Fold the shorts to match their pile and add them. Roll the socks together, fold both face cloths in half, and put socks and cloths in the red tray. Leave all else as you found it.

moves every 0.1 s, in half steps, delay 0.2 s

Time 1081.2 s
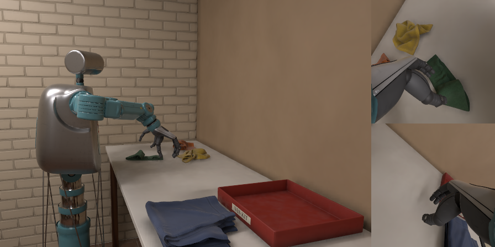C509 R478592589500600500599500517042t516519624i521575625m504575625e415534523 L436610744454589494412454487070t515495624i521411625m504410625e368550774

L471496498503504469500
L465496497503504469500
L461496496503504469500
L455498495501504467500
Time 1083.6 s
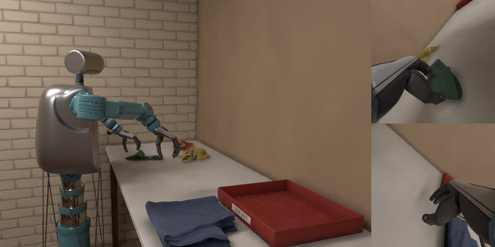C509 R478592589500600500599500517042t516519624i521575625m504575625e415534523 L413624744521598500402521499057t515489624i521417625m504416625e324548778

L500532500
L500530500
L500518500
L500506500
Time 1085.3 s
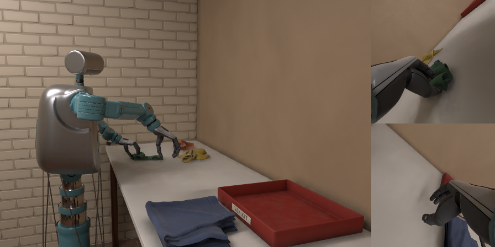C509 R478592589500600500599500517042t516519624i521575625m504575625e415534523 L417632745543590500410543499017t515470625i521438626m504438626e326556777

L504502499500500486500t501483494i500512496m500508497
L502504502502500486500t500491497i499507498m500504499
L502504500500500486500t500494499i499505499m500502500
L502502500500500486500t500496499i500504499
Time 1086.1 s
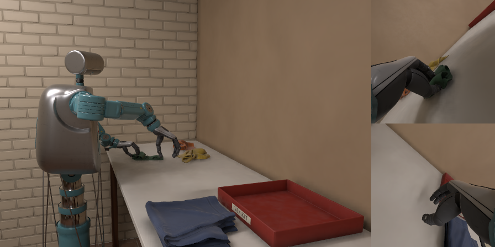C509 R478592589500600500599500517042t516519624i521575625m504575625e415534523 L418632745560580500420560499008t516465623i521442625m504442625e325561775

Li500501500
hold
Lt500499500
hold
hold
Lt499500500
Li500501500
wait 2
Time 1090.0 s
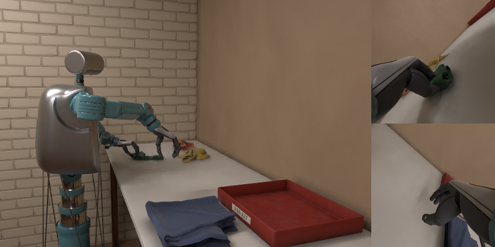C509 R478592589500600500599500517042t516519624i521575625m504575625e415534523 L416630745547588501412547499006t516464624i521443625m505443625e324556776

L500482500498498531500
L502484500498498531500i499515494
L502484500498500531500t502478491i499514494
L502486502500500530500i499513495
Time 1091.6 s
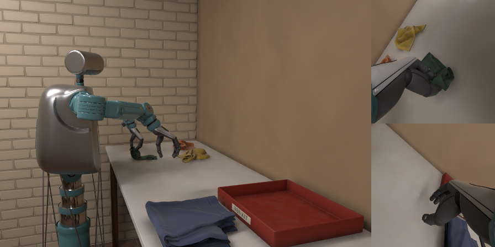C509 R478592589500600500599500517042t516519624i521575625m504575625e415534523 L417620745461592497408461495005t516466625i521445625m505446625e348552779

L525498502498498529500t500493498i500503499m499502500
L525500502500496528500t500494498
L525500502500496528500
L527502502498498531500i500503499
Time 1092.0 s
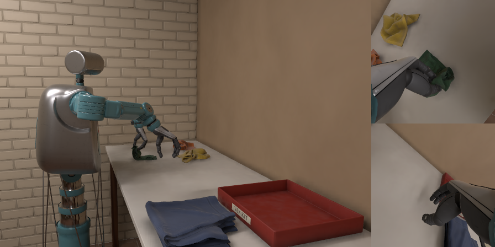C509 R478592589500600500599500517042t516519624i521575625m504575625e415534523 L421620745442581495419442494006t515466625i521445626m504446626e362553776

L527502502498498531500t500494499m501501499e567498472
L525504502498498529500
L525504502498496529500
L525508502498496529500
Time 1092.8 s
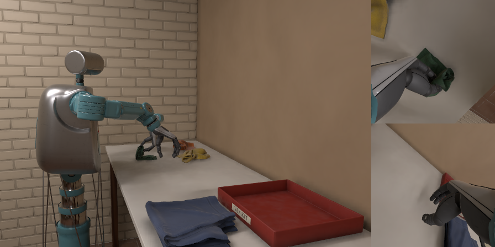C509 R478592589500600500599500517042t516519624i521575625m504575625e415534523 L430621746414551489450414494007t515467625i521444626m505445625e390557759

L517516504499498518500
L512514502500498516500
L506508501500498512500
L502502500
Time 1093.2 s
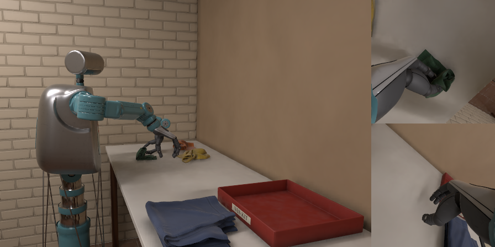C509 R478592589500600500599500517042t516519624i521575625m504575625e415534523 L434624746407535487465406495007t515467625i521444626m505445625e403560741

L500500502
hold
hold
hold
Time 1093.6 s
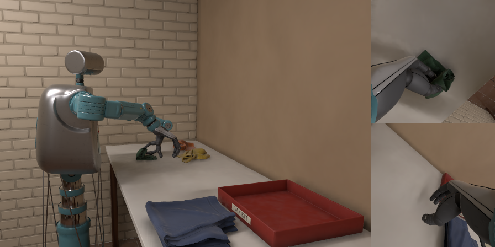C509 R478592589500600500599500517042t516519624i521575625m504575625e415534523 L434624746407534486466406495007t515467625i521445626m505445625e406561736

L506506501501500496500
L510512502501500494500e512502472
L512514502501500492500
L512510502503500491500
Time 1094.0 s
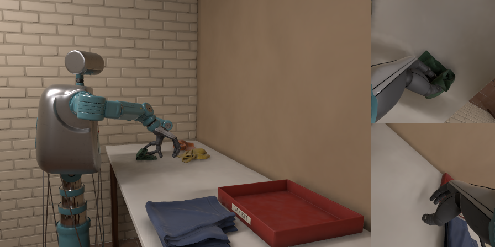C509 R478592589500600500599500517042t516519624i521575625m504575625e415534523 L435626746408536486464407495007t515467625i521445626m505445625e407561734

L506506501501500494500
hold
hold
hold
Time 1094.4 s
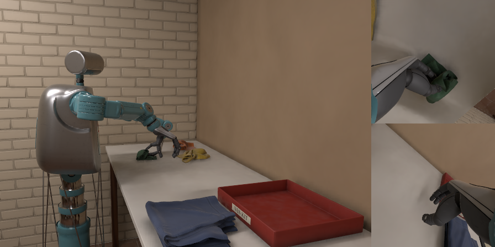C509 R478592589500600500599500517042t516519624i521575625m504575625e415534523 L436627746409540487460409494007t515467625i521444626m505445625e406561736

hold
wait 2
L500500500500500498500t500496499i500501499m499500500
L500498500499500496500t500500499i500497499m499496500
L500496502499500496500t500504499i500492499m500491500
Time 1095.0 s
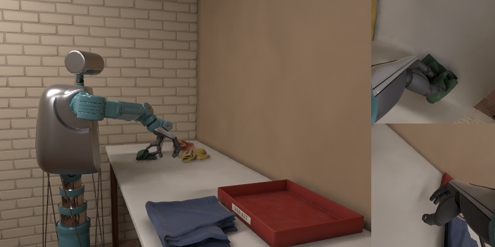C509 R478592589500600500599500517042t516519624i521575625m504575625e415534523 L436627746410541487460409494007t515467625i521444626m505445625e405561737

L502496500501500496500t500505499i500491500m500491500
L502496498501500496500i500492500m500493500
L500496500499500494500i500497500
hold
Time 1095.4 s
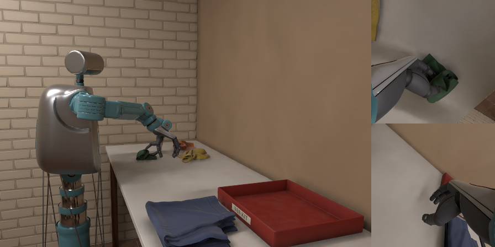C509 R478592589500600500599500517042t516519624i521575625m504575625e415534523 L437626746411544487457410493021t515471624i521435625m504436625e403559743

hold
L500500498
hold
hold
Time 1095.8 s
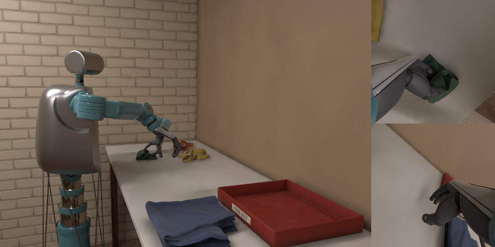C509 R478592589500600500599500517042t516519624i521575625m504575625e415534523 L437626746412545487455411494022t515472624i521434625m504434625e402559745

hold
hold
L518492501502500488500t500503500i500497500m500497500
L533482501506500475500t500509500i500491500m500491500
L529476502505500469500t500514500i500486500m500486500
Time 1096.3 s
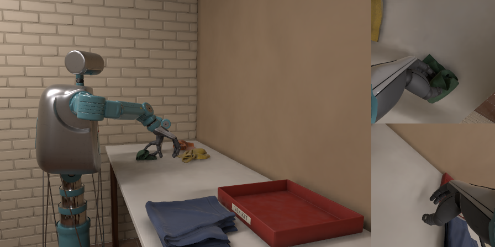C509 R478592589500600500599500517042t516519624i521575625m504575625e415534523 L438626746413548487452412493023t515472624i521434625m504434625e401558746

L518474499505500467500t500517500i500483500m500484500
L508468499505500467500t500516500i500484500m500484500
L498464500503502467500
L492460499503502467500
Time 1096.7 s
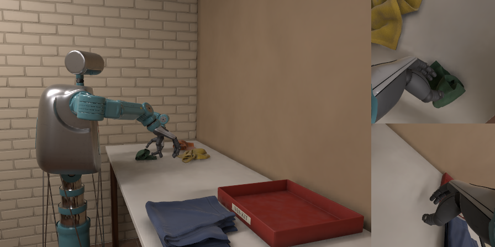C509 R478592589500600500599500517042t516519624i521575625m504575625e415534523 L443622746425566490435425490054t515487624i522418625m504418625e393553758

L490458498503502469500
L490458498503502469500
L490462499503502469500
L488472500503502469500
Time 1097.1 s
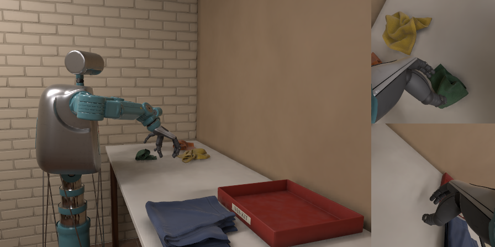C509 R478592589500600500599500517042t516519624i521575625m504575625e415534523 L442613746445584494417445489070t515495624i522411625m504410625e380548769

L486480498502502469500
L479486497501504467500
L471490498503504467500
L464492499503502469500
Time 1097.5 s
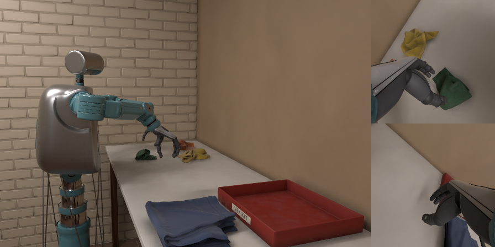C509 R478592589500600500599500517042t516519624i521575625m504575625e415534523 L440608746464593496407464489070t515495624i522411625m504410625e366546775

L458494500502502469500
L451496499502502469500
L445496498503502467500
L441496499503502467500
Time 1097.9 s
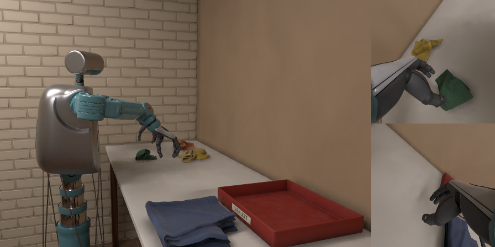C509 R478592589500600500599500517042t516519624i521575625m504575625e415534523 L433607746487599499401487491070t515495624i522410625m504410625e349546779

L443498498502502471500
L465500497501502482500
L488500498
hold
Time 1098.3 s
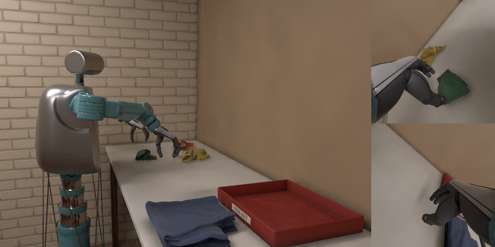C509 R478592589500600500599500517042t516519624i521575625m504575625e415534523 L422606746509600501401509492070t515495624i522410625m504410625e331545779

hold
L498514500499500492500t500496500i500503500m500503500
L496530501499502482500t500490500i500509500m500508500
L494536499501502478500t500487500i500512500m500512500
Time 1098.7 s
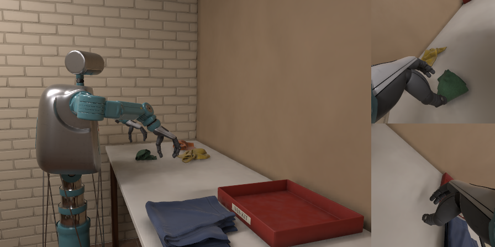C509 R478592589500600500599500517042t516519624i521575625m504575625e415534523 L422606746512599501401512492070t515495624i522411625m504410625e330545779

L496534499503502477500t500499500i500501500m500501500
L496534499503502477500t500492500i499505500m500502500
L496536499501502478500t499500500i500503500m500503500
L496534499501502480500t500497500i500505500
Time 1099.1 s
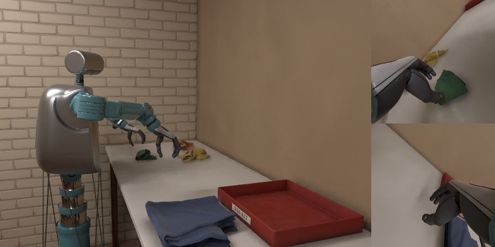C509 R478592589500600500599500517042t516519624i521575625m504575625e415534523 L421613746527596502404527494053t515487624i522418625m504418626e326547778

L498534498501504482500i500501500m500502500
L498532500t501488498i500507499m500503499
L500532500t500499500i500501500m500502500
L500532500500500498500t500495499i500505499m500504499
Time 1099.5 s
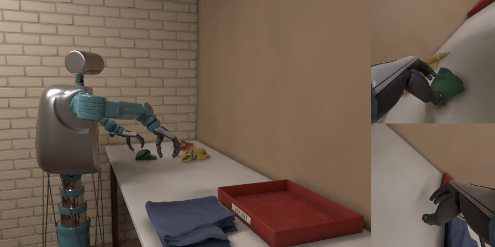C509 R478592589500600500599500517042t516519624i521575625m504575625e415534523 L421621745540592501408540496046t515483624i521423625m504422626e326551778

L500534500t500504501i500498500m500501500
L500534500
L500530500
L500520500t500502500
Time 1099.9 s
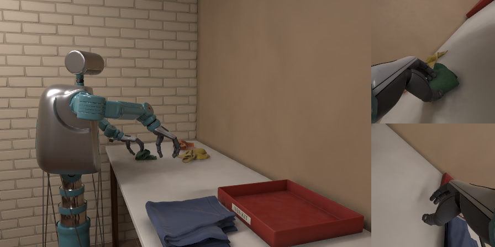C509 R478592589500600500599500517042t516519624i521575625m504575625e415534523 L421629745541591501409541496040t515480624i521426625m504425625e328555777

hold
hold
Li500499501
hold
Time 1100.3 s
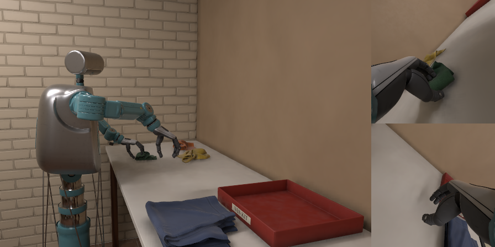C509 R478592589500600500599500517042t516519624i521575625m504575625e415534523 L421631745541591501409541496043t515482624i521424626m504424625e329556777

hold
Lm501500500
hold
Lm501501501
Lt500499500i500503499
L502502502502500498500t500493500i500509499m499507500
L506502501503500491500t500488500i500513499m499512499
L506504499502498488500t500489500i500511500m499513499
L506504499500500488500t500494499i500503499m500503499
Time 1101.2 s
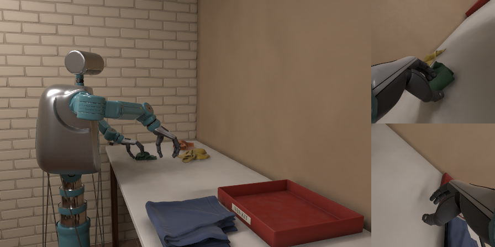C509 R478592589500600500599500517042t516519624i521575625m504575625e415534523 L421631745543590502410543496035t515479624i521429625m504427626e329557777

L506504501500500488500t501483495i499510497m500506498e508508499
L504504501500500488500t503473490i499517494m501510496
L504504501500500488500t503475490i499518494
L504504499500500488500t503482492
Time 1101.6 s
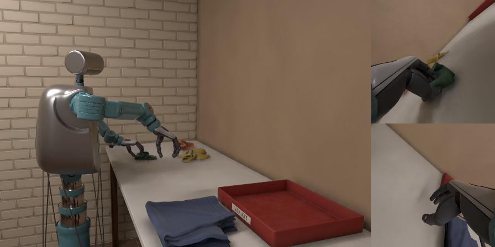C509 R478592589500600500599500517042t516519624i521575625m504575625e415534523 L423632745551586503414551496013t515465622i521439624m504436624e330559776

L504504499500500488500t502484493i500514495m500507498
L502506500500500488500t502486495i500513496
L502504500501500492500t502488496i500512497
Lt501490497i499510497m500506499
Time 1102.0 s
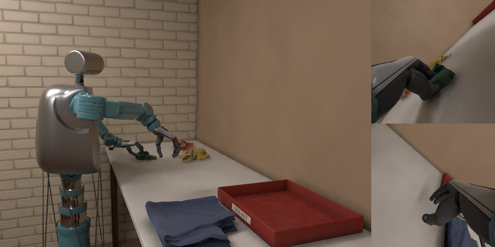C509 R478592589500600500599500517042t516519624i521575625m504575625e415534523 L424632745560580503420560497006t516461621i521440624m504439624e330562776

Lt500493498i499508498m500505499
Lt500496499i499506498m500503499
Lt500498500i500504499m500502499
Lt500499501i500502500m500502500
Lt500500501i500501500m500501500
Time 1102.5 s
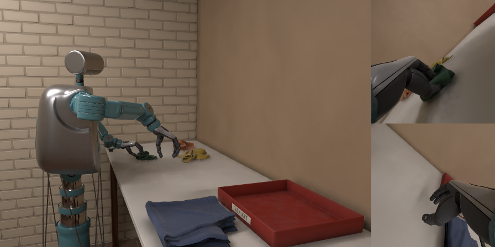C509 R478592589500600500599500517042t516519624i521575625m504575625e415534523 L424632745561579503421561497011t516466624i521440625m504440626e330562775

hold
Lm500502500
hold
Lt500499500
hold
L496500501499500506500t500496499i500504499m500503499
L482492501498500516500t501489497i500508498m500506498
L472486500500500526500t501482494i499513496m500508497
L471484498498500531500t502482493
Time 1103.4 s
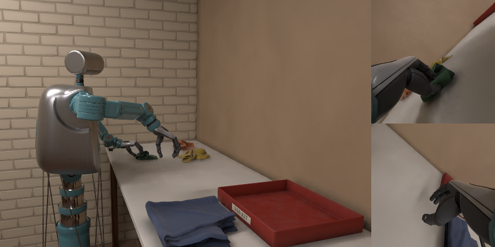C509 R478592589500600500599500517042t516519624i521575625m504575625e415534523 L421631745554584503416555496007t516464624i521442625m504441626e329560776

L478484499498500531500t501484494m501507497
L486484500498500529500t501486495m501506498
L492484499498500529500t501488496i500510497m501505498
L496486499498500531500t501488496i500509497
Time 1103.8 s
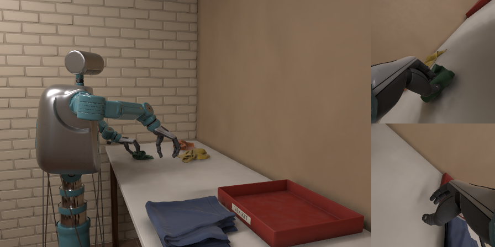C509 R478592589500600500599500517042t516519624i521575625m504575625e415534523 L417628745538593502407538496005t515463624i520443625m504443625e326552777

L496486499498500531500t501489496i500508497
L496488501498500531500t500491497i500507498m500504499
L498488500498500531500t500492498i500506498m500503499
L500488498498500531500
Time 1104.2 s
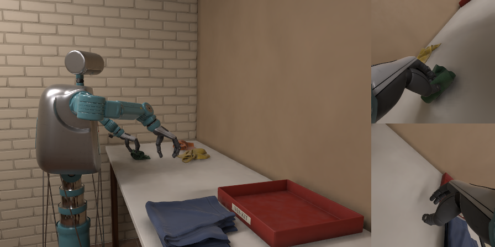C509 R478592589500600500599500517042t516519624i521575625m504575625e415534523 L415625745517599501402517495006t515464624i521444625m505443625e327549778

L500488498498500531500t500492498i500505499
L500490500498500531500t500493498i500504499
L502492500498500531500t500494498i500503499
L502492500498500529500t500495499
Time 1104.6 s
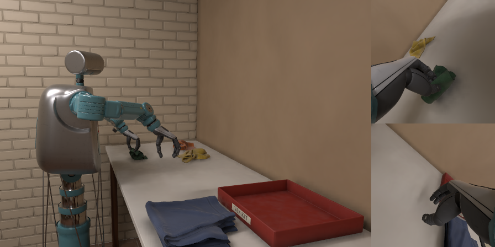C509 R478592589500600500599500517042t516519624i521575625m504575625e415534523 L414623745492600500400492496006t515465625i521444626m504443625e333548779

L504492501498498529500t500496499i500502499m500502499
L508494501498498531500e555498500
L512494500498498531500t500496499m500501500e559496499
L514494500498498531500i500502500
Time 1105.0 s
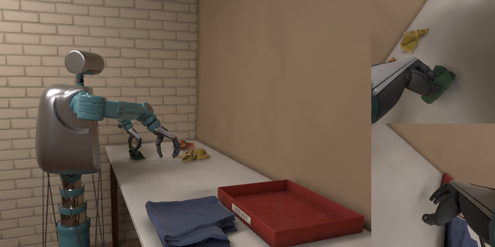C509 R478592589501600500599500517042t516519624i521575625m504575625e415534523 L415621745470595499405470495007t515466625i521444625m504443625e342548780

L518496499498498529500
L522496501498498529500t500497499
L525496502498498529500
L525498502498500529500
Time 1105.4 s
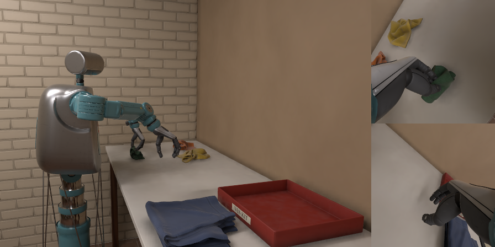C509 R478592589500600500599500517042t516519624i521575625m504575625e415534523 L418620745450587497413450494007t515466625i522444626m504443626e355549778

L526498500498500531500
L526498500498498531500
L526500500498498529500i500501499
L525504502500498528500
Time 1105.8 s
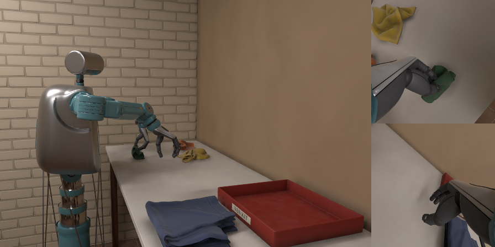C509 R478592589500600500599500517042t516519624i521575625m504575625e415534523 L422619745434575495425434495007t515466625i521444626m504443626e370550774

L525506502500498528500
L525510502498500529500
L524514500498500529500t500496499i499502499m500502499
L527516502498498529500t500495499i499503499
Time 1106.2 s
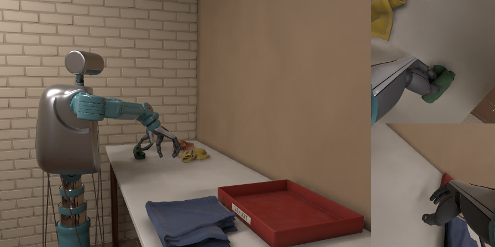C509 R478592589500600500599500517042t516519624i521575625m504575625e415534523 L427620746418557493443418495007t515466625i522443625m504443626e384552766

L527518502498498527500
L525518502500500524500t500494499
L523518503499500522500t500495499
L514512500500500514500t500496499i500502500
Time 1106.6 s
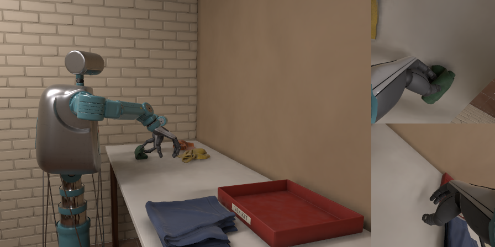C509 R478592589500600500599500517042t516519624i521575625m504575625e415534523 L432622746410542492458409496006t515465625i521444625m504444625e398557751

L504504499
Lt500497499
hold
L500500502500498500500
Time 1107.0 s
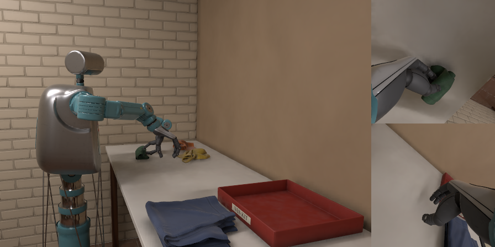C509 R478592589500600500599500517042t516519624i521575625m504575625e415534523 L433624746407536492464407496006t515465625i521444626m504444625e403559742

Lm500501500
L500500500t500497499
Li500501500
hold
L502500500
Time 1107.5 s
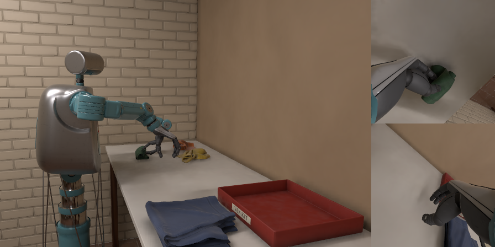C509 R478592589500600500599500517042t516519624i521575625m504575625e415534523 L433624746407536491464407496007t515465625i521444626m504444626e403559742

L506504501500500498500
L510508501499500494500
L512508500501500494500
L510506501501500494500
hold
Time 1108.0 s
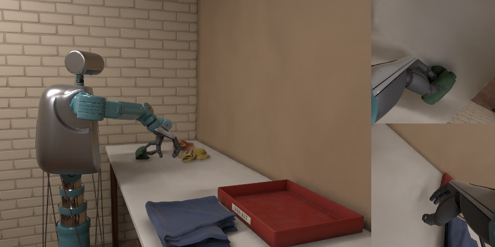C509 R478592589500600500599500517042t516519624i521575625m504575625e415534523 L435625746408539491462408496007t515465625i521444626m504444626e404560740

hold
hold
hold
hold
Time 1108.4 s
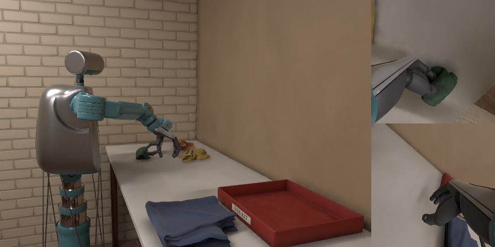C509 R478592589500600500599500517042t516519624i521575625m504575625e415534523 L436625746409540491460409496007t515465625i521444626m504444626e404560740

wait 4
L500500500500500498500t500499500i500500499m500500499
L502498500499500496500t500502500i500496500m500496500
L502496500499500496500t500506500i500492500m500492500
L502496500501500496500t500507500i500491500m500491500
L502496500501500494500
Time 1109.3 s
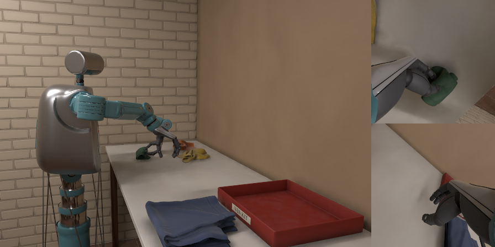C509 R478592589500600500599500517042t516519624i521575625m504575625e415534523 L436625746410543491458410496016t515469625i521438626m504438626e403559743

L502496502
hold
hold
hold
